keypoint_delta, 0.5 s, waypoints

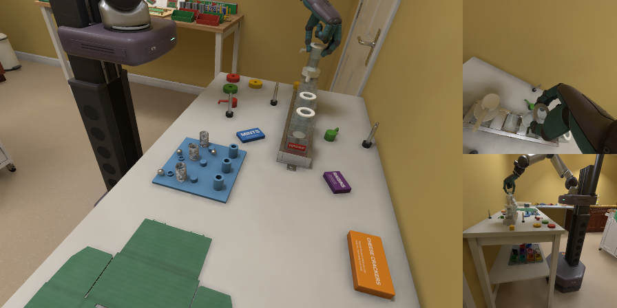R 258 198 734, -1 100 0, 88 1 -48, 28, tips 15 23 124, 23 65 126, 6 67 126, -10 41 60, -22 41 54. Base. Camera 1289, 4 63 78, 100 -7 0

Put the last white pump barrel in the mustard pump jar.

R502528503515501492488501507t500505499i500498500m500496499r500500500l500500499 B500500500
